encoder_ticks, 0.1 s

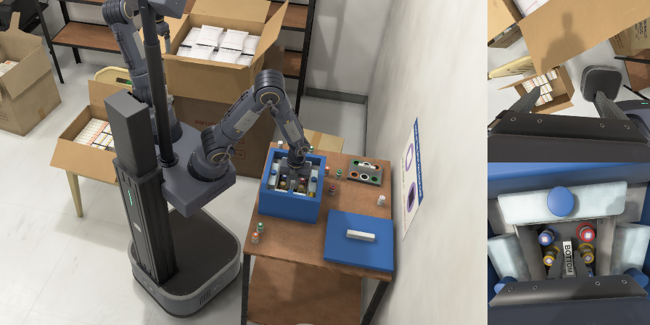R joints 29 16 -16 127 -23 26 -58, 264 -410 66, 0 1 -100, 54 -84 -1, 19. L joints 28 -2 -4 98 -18 74 -29, 311 455 292, 0 0 -100, 0 -100 0, 110. Torso joints 512. Base. Camera -754 -1111 1436, 51 48 -72, 71 -71 2
2383,2233,1864,3489,1791,2339,1392,19,2371,2020,2005,3167,1846,2888,1720,110,512,0,0,2048

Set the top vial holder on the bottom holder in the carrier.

2380,2221,1865,3489,1792,2351,1392,28,2371,2020,2004,3167,1846,2888,1720,110,512,0,0,2048
